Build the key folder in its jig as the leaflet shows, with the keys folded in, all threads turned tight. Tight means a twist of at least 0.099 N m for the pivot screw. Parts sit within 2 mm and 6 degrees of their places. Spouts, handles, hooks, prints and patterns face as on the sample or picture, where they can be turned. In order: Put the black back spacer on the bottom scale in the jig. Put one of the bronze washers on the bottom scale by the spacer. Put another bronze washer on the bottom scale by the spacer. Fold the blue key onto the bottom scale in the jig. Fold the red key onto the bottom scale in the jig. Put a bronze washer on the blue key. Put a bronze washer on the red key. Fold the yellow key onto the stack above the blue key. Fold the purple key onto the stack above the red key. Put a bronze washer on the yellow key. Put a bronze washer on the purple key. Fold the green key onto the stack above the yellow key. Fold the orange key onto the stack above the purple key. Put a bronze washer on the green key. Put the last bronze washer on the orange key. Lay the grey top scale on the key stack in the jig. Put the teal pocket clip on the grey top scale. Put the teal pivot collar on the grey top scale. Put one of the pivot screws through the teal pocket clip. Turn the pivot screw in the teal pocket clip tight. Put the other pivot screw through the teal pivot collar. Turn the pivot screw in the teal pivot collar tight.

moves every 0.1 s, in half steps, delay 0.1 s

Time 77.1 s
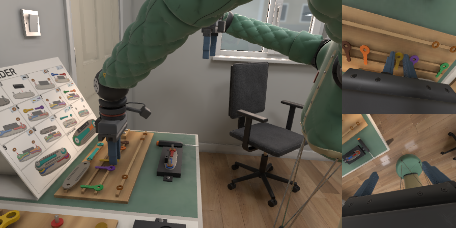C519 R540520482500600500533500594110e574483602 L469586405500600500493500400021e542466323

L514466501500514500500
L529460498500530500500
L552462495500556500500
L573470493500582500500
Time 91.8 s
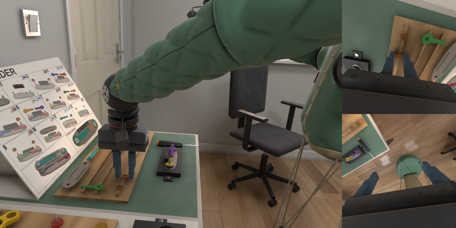C519 R540520482500600500533500594110e574483602 L480586387500600500400500508022e559479302

hold
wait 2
L503488501
L507476501
L523460510
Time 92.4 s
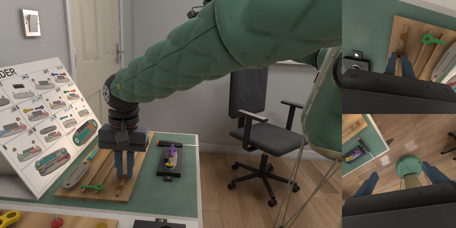C519 R540520482500600500533500594110e574483602 L480585387500600500400500508015e560479301

L545450521
L571460535
L589476544
L595492547499500498500
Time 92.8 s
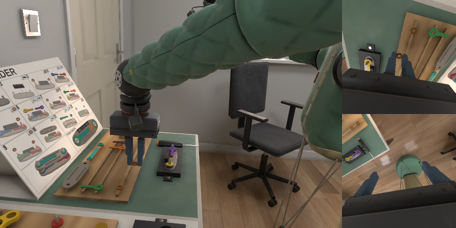C519 R540519482500600500533500594110e574483602 L490578392499600500400499508015e564478298

L592504546
L568512534
L543516521
L521510509
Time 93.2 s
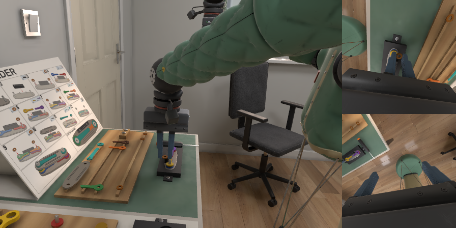C519 R540520482500600500533500594110e574483602 L507579401500600500400500508015e564477299

hold
hold
hold
hold
L502498504
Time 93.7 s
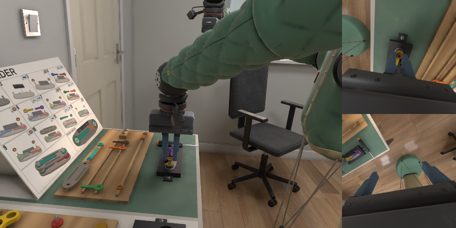C519 R540519482500600500533500594110e574483602 L508580401500600500400500508015e564477299

L501498506
L502500504
L503502501
L503504501
